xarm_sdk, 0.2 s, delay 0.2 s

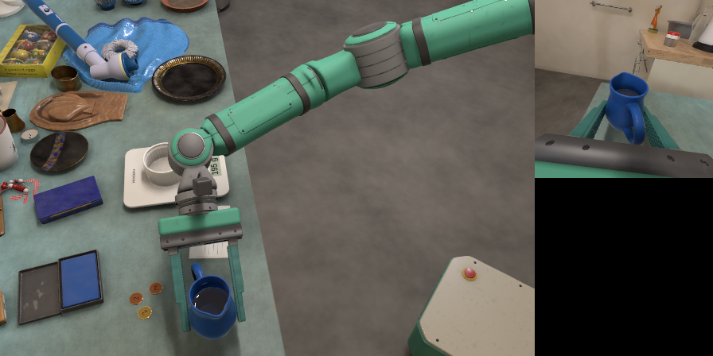R 397 676 844, -64 61 -47, 69 73 0, 74. Camera 143 898 1547, 38 -54 -75, -82 -58 1
arm.set_servo_cartesian([397.5, 676.2, 844.0, 179.7, -61.8, 136.9])
arm.set_gripper_position(492)

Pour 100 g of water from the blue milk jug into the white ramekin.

arm.set_servo_cartesian([395.3, 677.6, 844.7, 179.7, -61.9, 137.0])
arm.set_gripper_position(423)
